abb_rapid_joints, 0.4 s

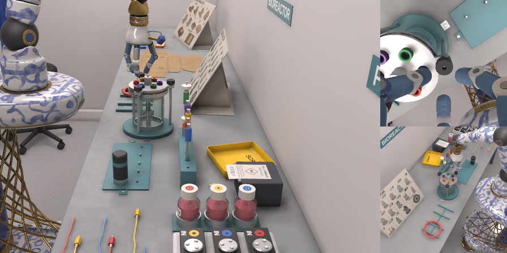R joints -57 18 -54 119 18 52 142, 423 60 247, -1 -1 -100, -85 -52 2, 32, tips 0 -24 146, 21 12 147, -20 12 146. Torso joints 578. Base. Camera 702 -1297 668, -7 91 -41, 100 9 3
MoveAbsJ [-56.7,17.8,-54.0,119.2,17.8,52.4,141.6], vmax, fine, tool0;
g_MoveTo 31.5;
Set_thumb [0.0,-24.1,146.3];
Set_index [20.6,11.7,146.6];
Set_middle [-20.3,11.8,146.5];
Set_torso [578.0];
Set_base [0.0,0.0,0.0];

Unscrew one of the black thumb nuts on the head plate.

MoveAbsJ [-59.8,25.5,-58.8,123.1,29.6,47.6,164.8], vmax, fine, tool0;
g_MoveTo 31.6;
Set_thumb [0.0,-24.2,146.3];
Set_index [20.4,11.8,146.2];
Set_middle [-20.9,12.1,146.3];
Set_base [0.0,0.1,0.0];
